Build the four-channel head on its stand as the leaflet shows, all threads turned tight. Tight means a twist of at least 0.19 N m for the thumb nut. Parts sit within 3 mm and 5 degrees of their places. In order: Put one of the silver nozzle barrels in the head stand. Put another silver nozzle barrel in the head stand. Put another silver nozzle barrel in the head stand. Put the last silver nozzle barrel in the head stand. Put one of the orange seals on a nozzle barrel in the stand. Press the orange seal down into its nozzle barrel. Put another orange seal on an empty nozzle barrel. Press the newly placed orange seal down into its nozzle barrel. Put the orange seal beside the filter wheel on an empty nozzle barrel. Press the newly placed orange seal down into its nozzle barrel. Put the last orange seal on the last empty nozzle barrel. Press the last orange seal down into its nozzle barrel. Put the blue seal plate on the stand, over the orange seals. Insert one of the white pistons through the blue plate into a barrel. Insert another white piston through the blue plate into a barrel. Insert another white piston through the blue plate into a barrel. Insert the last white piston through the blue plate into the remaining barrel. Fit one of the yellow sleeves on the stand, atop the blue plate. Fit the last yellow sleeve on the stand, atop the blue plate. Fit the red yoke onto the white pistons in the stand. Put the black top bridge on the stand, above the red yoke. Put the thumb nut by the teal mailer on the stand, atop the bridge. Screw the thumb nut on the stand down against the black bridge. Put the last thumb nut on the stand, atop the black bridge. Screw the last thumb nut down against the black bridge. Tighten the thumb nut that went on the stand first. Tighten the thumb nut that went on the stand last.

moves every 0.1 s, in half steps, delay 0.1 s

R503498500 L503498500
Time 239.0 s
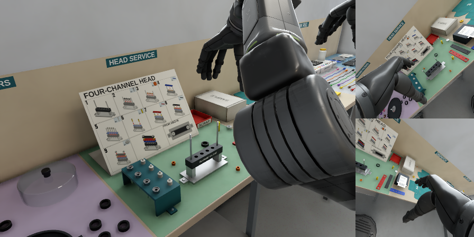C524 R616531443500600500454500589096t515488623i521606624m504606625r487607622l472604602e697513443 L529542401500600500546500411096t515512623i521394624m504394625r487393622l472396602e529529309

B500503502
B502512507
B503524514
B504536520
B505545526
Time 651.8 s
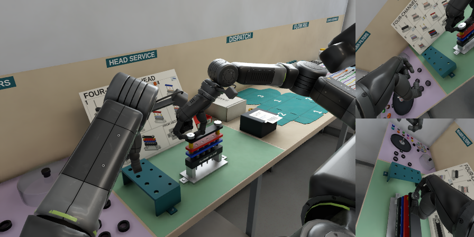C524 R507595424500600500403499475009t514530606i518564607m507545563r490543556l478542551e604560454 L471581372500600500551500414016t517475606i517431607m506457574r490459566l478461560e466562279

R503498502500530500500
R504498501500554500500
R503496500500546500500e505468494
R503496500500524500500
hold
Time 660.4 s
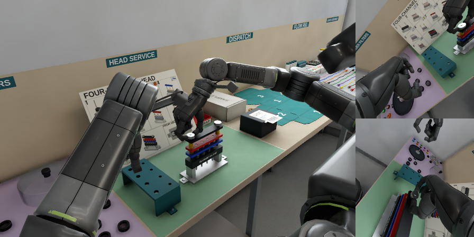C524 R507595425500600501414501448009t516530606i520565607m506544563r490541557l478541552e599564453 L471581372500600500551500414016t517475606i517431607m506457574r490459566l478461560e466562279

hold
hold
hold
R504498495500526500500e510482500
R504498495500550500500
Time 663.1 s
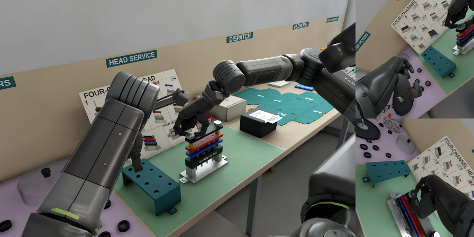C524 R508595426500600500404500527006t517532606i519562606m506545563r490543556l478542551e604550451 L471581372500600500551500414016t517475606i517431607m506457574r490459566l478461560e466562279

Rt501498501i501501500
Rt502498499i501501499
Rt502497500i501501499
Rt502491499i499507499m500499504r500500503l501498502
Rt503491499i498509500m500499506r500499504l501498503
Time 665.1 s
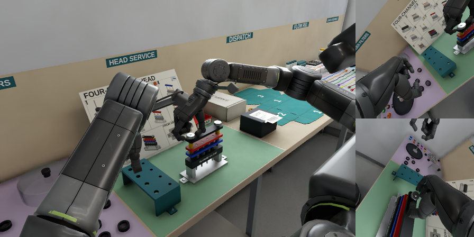C524 R506595424500600500414500449022t517522607i517573607m506544574r490541566l479539560e600563453 L471581372500600500551500414016t517475606i517431607m506457574r490459566l478461560e466562279

Rt501510500i501491500
Rt500504499i500496499m500500499r500500499l500500499
Rt500508496i501493496m500500497r500500497l500500498
Rt501515492i503487492l500500497
R503496500t502516492i503486492m500500497r500500497
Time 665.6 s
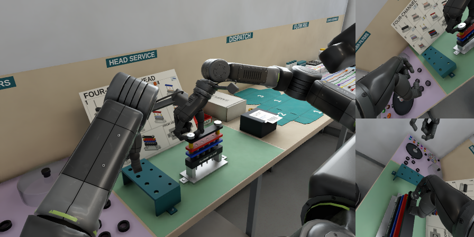C524 R507596424500600500414500449010t517529606i518565606m506544572r490540565l479539558e601563453 L471581372500600500551500414016t517475606i517431607m506457574r490459566l478461560e466562279

Rt502518492i503484492m500500497r500500497l501501497
Rm500500497r500500497
Rm500500497r500500497l501501498
Rm500500497r500500497l500500498
Rm500500497l500500498
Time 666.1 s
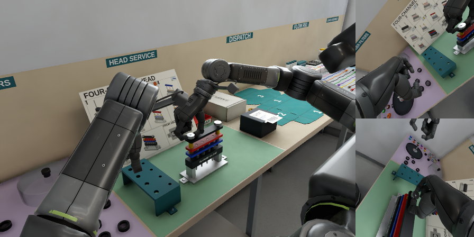C524 R507596425500600500414500449008t518531606i518565607m506544567r491540560l479540554e601563453 L471581372500600500551500414016t517475606i517431607m506457574r490459566l478461560e466562279

R502496497500514500500m500500497r500501497l500500498
R504496495500540500500e519472501
R504496495500546500500i503484492m500501498l500501499
R504496495500530503500r499501499l500501499
hold
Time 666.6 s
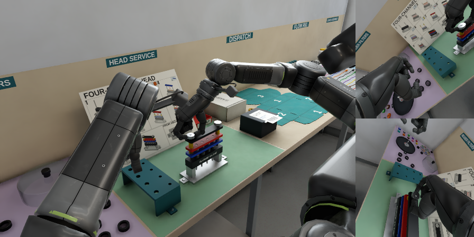C524 R507596424500600500405500469009t515530606i518564606m506544563r491541557l479541552e603559453 L471581372500600500551500414016t517475606i517431607m506457574r490459566l478461560e466562279

R502496497500502500500
Rr500501499l500501499
hold
R504496498500504500500
R504496498500528500500
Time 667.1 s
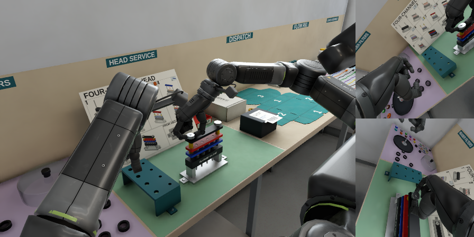C524 R507596424500600500404500471009t514530606i518564607m506545563r490542556l478542551e604559453 L471581372500600500551500414016t517475606i517431607m506457574r490459566l478461560e466562279

R502496497500548500500t506518491r500501500
R502496497502542501500
hold
hold
hold
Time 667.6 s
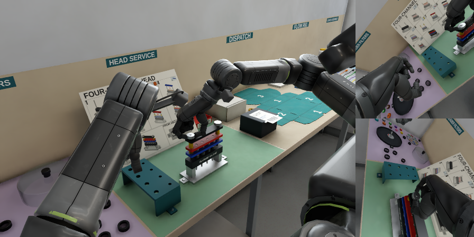C524 R507596424500600500400500495009t512531606i518564607m506545563r490543556l478542551e605554453 L471581372500600500551500414016t517475606i517431607m506457574r490459566l478461560e466562279

Rt510518491
R502496501500516500500
R502496501500542500500e497468488
R502496501500550500500
hold
hold
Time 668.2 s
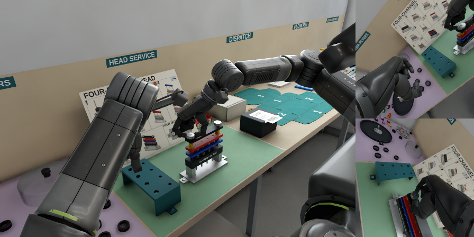C524 R507596425500600500401500515008t513531606i518563606m506545563r490543556l478542551e605550451 L471581372500600500551500414016t517475606i517431607m506457574r490459566l478461560e466562279

hold
R501496491500528500500
R503496490500552500500
R501494488502544501500t510517491i503486493
R497494483
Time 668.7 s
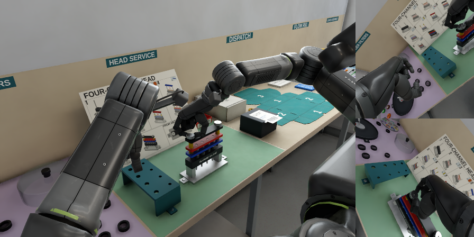C524 R508596426500600499406500535006t514532605i518562606m506545563r490543556l478542551e603547450 L471581372500600500551500414016t517475606i517431607m506457574r490459566l478461560e466562279

Rt510515493i502488494
hold
Rt505513494
R496496485t503507497i501494497
R498496486t501500500i501500500
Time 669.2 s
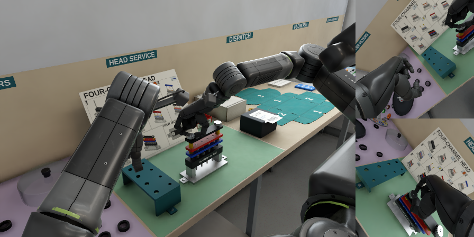C524 R508595426499600500410499543006t514533606i519562607m506545563r490543556l478542551e602546449 L471581372500600500551500414016t517475606i517431607m506457574r490459566l478461560e466562279

R500496490t502499500i501501500
Rt502498500
Rt502498499i500501499
Rt502497500i500501499
Rt503492499i499508499m500499504r500500503l500498503
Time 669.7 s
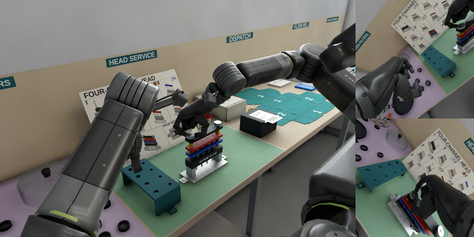C524 R507595425499600500410499543010t512530606i520565607m506545563r490543556l478542551e602546449 L471581372500600500551500414016t517475606i517431607m506457574r490459566l478461560e466562279

Rt504490500i498509500m500499507r500499504
R503498500498494499500t504491500i497506501m500498507r500497505l501498506
R504498501500480500500t502497501i498501501m500500506r500498505l500500504
R503498502500460500500t500501500m500500504r500500504l500500502e516516512
R502500501500440500500m500501503r500501503l500500502
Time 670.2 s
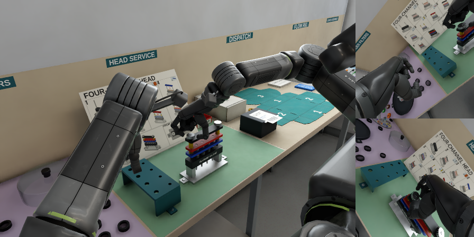C524 R507595424500600500407500538024t517519606i517573607m506543571r490540562l478540556e603547449 L470581372500600500551500414016t517475606i517431607m506457574r490459566l478461560e466562279

R500498500500428500500r500500502
R501498498500420500500t500501500m500500501r500500502
R501498498500418500500r500499501l500500501
R503498500500418500500r500499501
R503498500502420501500l501500501e471540499
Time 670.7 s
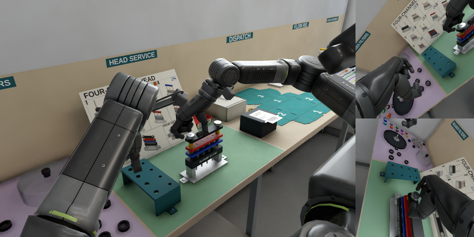C524 R507595424500600500402500479022t516521606i517573608m506543574r490541565l478540558e604557453 L471581372500600500551500414016t517475606i517431607m506457574r490459566l478461560e466562280

R501498498502422501500l501499501
R501498498499432502500
R501500498500448500500
R502498501500468500500
R503496500502484501500
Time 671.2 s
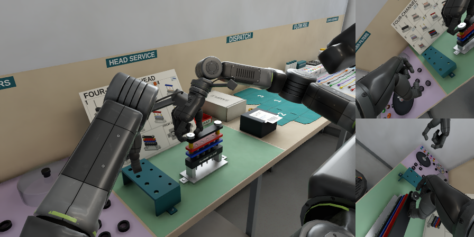C524 R506595424500600499431500427021t516522606i517573608m506543574r490540566l479539559e595565452 L471581372500600500551500414016t517475606i517431607m506457574r490459566l478461560e466562279

hold
hold
hold
Rt500503500i500497500
Rt501508500i501492500
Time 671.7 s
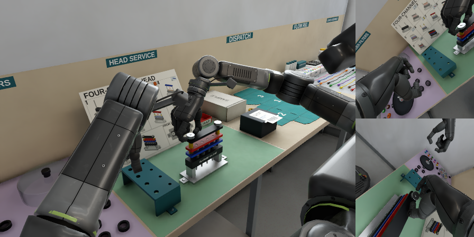C524 R506595424500600500437500422021t516522606i517573608m506543574r490540566l479539559e594566451 L471581372500600500551500414016t517475606i517431607m506457574r490459566l478461560e466562280

Rt501509500i501493500
Rt501504499i501496499m500500499r500501499l500500499
Rt501509496i502492495m500500497r500500497l500500498
R503498500t502515493i503486492l501500497
Rt502516493i503486493m500500497r500500497
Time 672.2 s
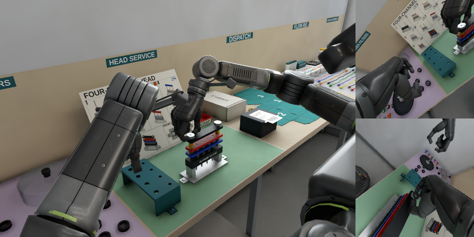C524 R506595424500600500437500423010t517529606i518565606m506543572r490540564l479539558e594566451 L471581372500600500551500414016t517475606i517431607m506457574r490459566l478461560e466562280

Rt502518492i503483492m500500497r500500497l501501497
Rm500500497r500500497
Rt501518491i501482491m500500497r500500497l500500498
Rm500500497r500500497l500500498
hold
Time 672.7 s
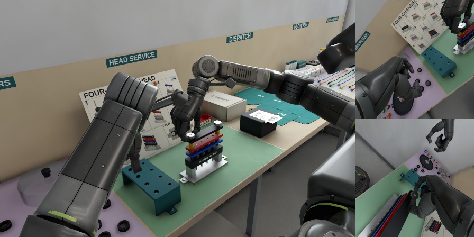C524 R506595425500600500436500423009t519530607i522565608m506543568r491540560l479539554e594566451 L471581372500600500551500414016t517475606i517431607m506457574r490459566l478461560e466562279

R505500496500514500500m500500497r499501498l500501498
R505500496500540500500e532484511
R505500496500546500500
Rm500501498r500501499l500501499
R503502500500510500500
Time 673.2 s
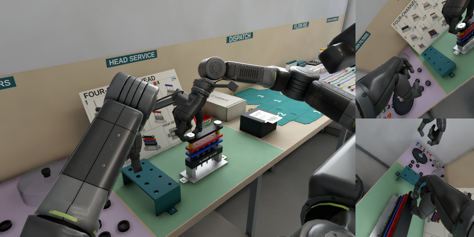C524 R507595424500600500421500439009t514530607i522565608m506543564r490541558l479540552e599563452 L471581372500600500551500414016t517475606i517431607m506457574r490459566l478461560e466562279

hold
Rt507519490m500501500r500501499l500501499
R503502500500504500500
R503502500500528500500
R503502500500548500500
